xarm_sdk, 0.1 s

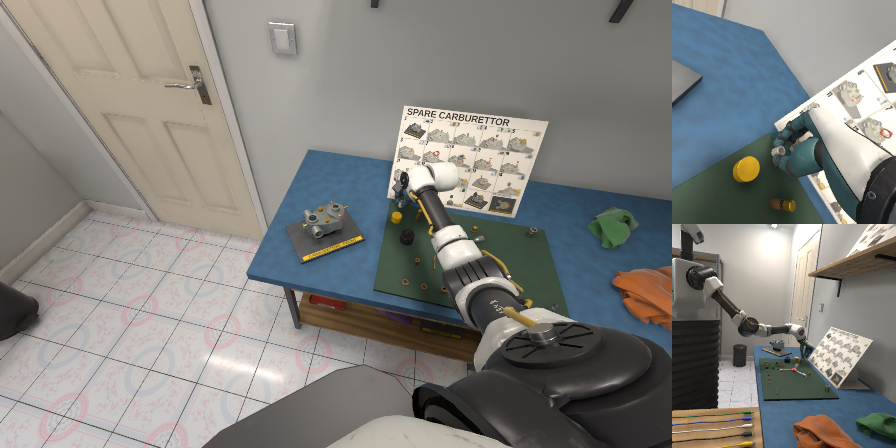R 559 -517 47, 5 -1 -100, 98 -17 5, 9, tips 15 33 125, 24 56 125, 7 58 126, -10 41 60, -21 40 55. Base. Head -26 49. Camera 69 -39 694, 58 -28 -76, -43 -90 0
arm.set_servo_cartesian([559.4, -516.8, 46.7, 177.2, 0.2, 80.1])
arm.set_gripper_position(76)
arm.move_thumb(14.9, 33.0, 124.7)
arm.move_index(24.2, 55.6, 125.4)
arm.move_middle(6.6, 57.6, 125.5)
arm.move_ring(-9.7, 41.2, 60.5)
arm.move_little(-21.2, 40.3, 54.9)
base.move(0.0, 0.0, 0.0)
head.move(-25.7, 48.8)

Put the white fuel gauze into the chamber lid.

arm.set_servo_cartesian([560.2, -510.8, 80.3, 177.2, 0.1, 81.8])
arm.set_gripper_position(0)
arm.move_thumb(15.3, 38.0, 123.5)
arm.move_index(23.7, 53.3, 124.7)
arm.move_middle(6.4, 54.7, 124.5)
arm.move_ring(-9.8, 40.9, 60.9)
arm.move_little(-20.9, 40.3, 54.9)
head.move(-25.6, 48.7)
